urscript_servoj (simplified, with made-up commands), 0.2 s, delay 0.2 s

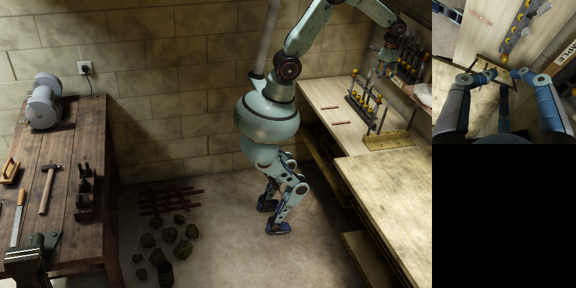R joints 9 11 104 3 53 -9, 449 -64 1009, 6 0 -100, 100 -1 6, 26, tips 0 -21 147, 18 11 146, -18 11 146. Torso joints 242. Base. Camera -709 -1612 1963, 16 77 -62, 98 -20 0
servoj([0.1486, 0.1937, 1.8128, 0.0454, 0.9202, -0.1642])
rq_move(208)
set_thumb([0.000, -0.021, 0.147])
set_index([0.018, 0.011, 0.146])
set_middle([-0.018, 0.011, 0.146])
set_torso([0.242])
set_base([0.000, 0.000, 0.0000])

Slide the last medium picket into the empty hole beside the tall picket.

servoj([0.3504, 0.2256, 1.8009, 0.0890, 0.9125, -0.3923])
rq_move(207)
set_thumb([0.000, -0.021, 0.146])
set_middle([-0.019, 0.011, 0.146])
set_base([0.000, 0.000, -0.0002])
